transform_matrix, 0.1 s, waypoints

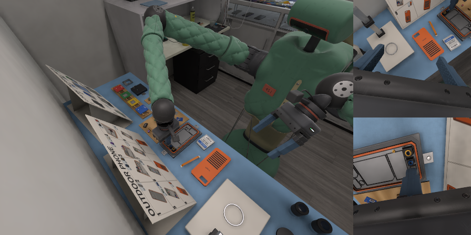R 708 -190 860, 0 0 -100, 100 5 0, 0. L 553 114 1067, 62 -27 -73, -65 -70 -29, 110. Base. Camera 914 156 1483, -40 -52 -75, -77 64 -4
right matrix: -0.050 0.999 0.001 0.708 0.999 0.050 0.002 -0.190 0.002 0.001 -1.000 0.860; gripper: 0.000
left matrix: 0.430 -0.654 0.622 0.553 -0.663 -0.697 -0.274 0.114 0.613 -0.295 -0.733 1.067; gripper: 0.110
base: 0.000 0.000 0.000

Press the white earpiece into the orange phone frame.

right matrix: -0.035 0.999 0.002 0.709 0.999 0.035 0.004 -0.190 0.004 0.002 -1.000 0.860; gripper: 0.002
left matrix: 0.433 -0.654 0.620 0.553 -0.661 -0.698 -0.274 0.114 0.612 -0.292 -0.735 1.067
